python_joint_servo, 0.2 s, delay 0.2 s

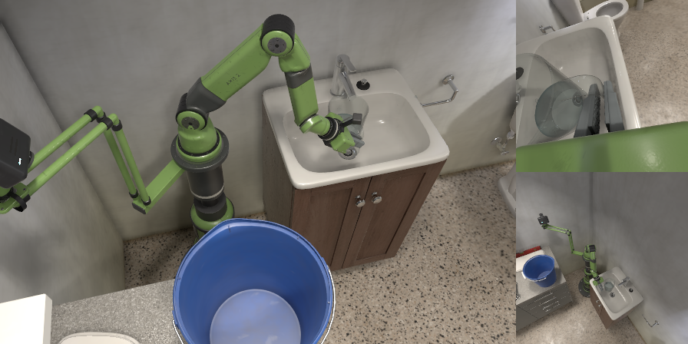R joints -27 37 131 141 45 -2, 391 271 920, 51 57 -64, 73 -68 -3, 9. Camera 587 -599 1906, -33 50 -80, 85 53 -1
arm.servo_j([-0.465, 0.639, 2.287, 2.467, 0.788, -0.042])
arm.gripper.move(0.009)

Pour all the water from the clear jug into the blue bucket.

arm.servo_j([-0.459, 0.607, 2.322, 2.483, 0.790, -0.016])
arm.gripper.move(0.000)
